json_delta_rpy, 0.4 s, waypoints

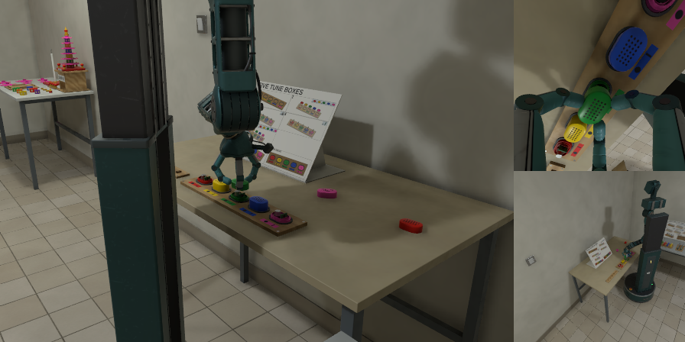R 78 238 49, 0 1 -100, -76 -65 -1, 40, tips 0 -32 137, 23 13 136, -23 13 135. Base. Camera 162 -935 495, -2 95 -32, 100 3 0

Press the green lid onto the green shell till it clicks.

{"arm": {"position": {"x": -2.6, "y": -1.0, "z": -9.8}, "rotation": {"roll": -2.1, "pitch": 2.1, "yaw": -0.5}, "grip": 0.17, "thumb": {"thumb_x": 0.0, "thumb_y": 5.1, "thumb_z": -2.1}, "index": {"index_x": -7.6, "index_y": -3.8, "index_z": -3.9}, "middle": {"middle_x": 5.8, "middle_y": -3.3, "middle_z": -3.0}}}
